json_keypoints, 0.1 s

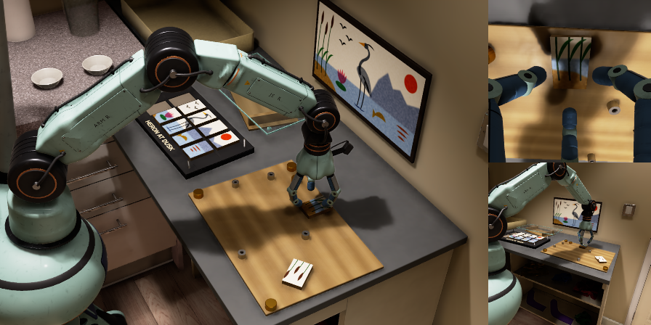R 569 -130 56, -1 1 -100, -38 -92 -1, 56, tips 0 -36 146, 31 18 146, -31 18 146. Base. Camera -23 -1192 1171, 28 71 -64, 93 -37 0
{"arm": {"points": [570.2, -131.5, 176.2, 583.9, -95.4, 56.4, 555.0, -165.2, 55.9], "thumb": [0.0, -36.0, 146.5], "index": [30.6, 17.9, 146.1], "middle": [-31.2, 18.0, 146.1]}, "base": [0.0, 0.0, 0.000]}

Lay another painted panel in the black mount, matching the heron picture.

{"arm": {"points": [569.7, -131.0, 172.6, 584.0, -95.4, 52.7, 555.0, -165.5, 52.4], "thumb": [0.0, -36.1, 146.4], "index": [30.6, 17.8, 146.1], "middle": [-31.4, 18.1, 146.1]}, "base": [0.0, 0.1, 0.000]}
